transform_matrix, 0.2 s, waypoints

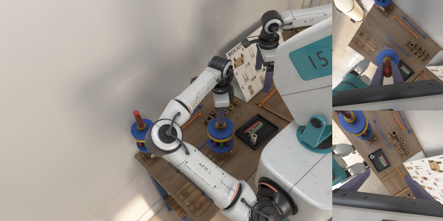R 411 -224 1048, 0 0 -100, 79 -61 0, 128. L 391 36 1028, 0 0 -100, 78 -63 0, 24. Base. Camera -44 459 1806, 60 -28 -75, -59 -79 -17
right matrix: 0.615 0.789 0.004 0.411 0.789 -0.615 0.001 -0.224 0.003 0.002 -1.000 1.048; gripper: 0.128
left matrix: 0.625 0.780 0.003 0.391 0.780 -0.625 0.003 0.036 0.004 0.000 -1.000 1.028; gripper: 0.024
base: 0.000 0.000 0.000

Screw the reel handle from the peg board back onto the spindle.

right matrix: 0.615 0.789 0.003 0.411 0.789 -0.615 0.001 -0.224 0.003 0.002 -1.000 1.048
left matrix: 0.911 0.411 0.004 0.391 0.411 -0.911 0.001 0.037 0.004 0.000 -1.000 1.026; gripper: 0.000
